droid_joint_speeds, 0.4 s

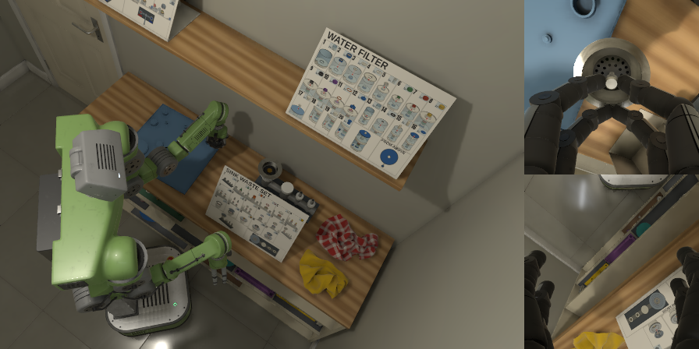R joints -12 -54 94 78 105 164 27, 363 -140 202, 1 0 -100, 0 100 0, 126, tips 18 -74 147, 18 74 147, -18 74 147, -18 -74 147. L joints 33 -8 72 49 119 149 -111, 449 437 169, -1 1 -100, 95 -30 -1, 9, tips 18 12 146, 18 -13 146, -18 -4 146, -18 7 146. Torso joints 778. Base. Camera 274 -549 1775, 19 43 -88, 97 -20 12

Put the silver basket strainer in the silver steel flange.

[0.00, 0.02, -0.04, 0.02, 0.01, -0.01, 0.01, 0.00, 0.000, 0.000, 0.000, 0.000, 0.000, 0.000, 0.000, 0.000, 0.000, 0.000, 0.000, 0.000, -0.44, 0.46, -0.10, -0.32, -0.07, 0.09, 0.37, 1.00, 0.000, 0.000, 0.000, 0.000, 0.000, 0.000, 0.000, 0.000, 0.000, 0.000, 0.000, 0.000, 0.007, 0.000, 0.000, 0.000]
